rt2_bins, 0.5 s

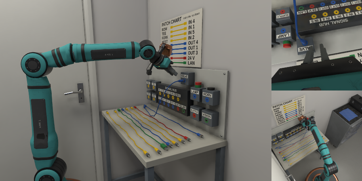R 750 -195 304, 79 2 -61, -2 100 0, 22. Camera 63 -1054 406, 45 88 -18, 89 -46 -3

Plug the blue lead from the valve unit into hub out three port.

0 130 223 116 129 127 189 205
